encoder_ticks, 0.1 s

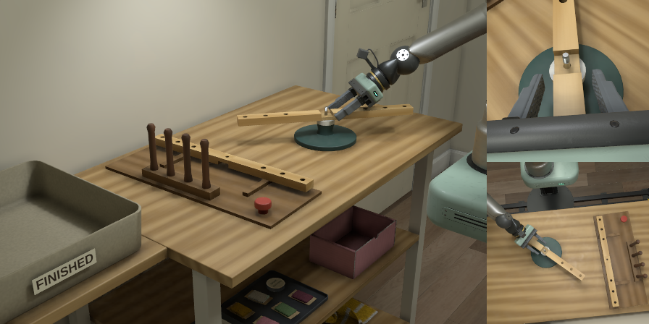R joints 82 65 72 129 -35 10 131, 509 -24 80, 53 61 -59, 76 -65 0, 56. Torso joints 497. Base. Camera -408 1398 687, 60 -68 -41, -75 -66 -2
2979,2783,2871,3518,1646,2164,3536,56,497,0,0,2048

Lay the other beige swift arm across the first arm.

2994,2779,2887,3521,1653,2177,3535,56,497,0,0,2048
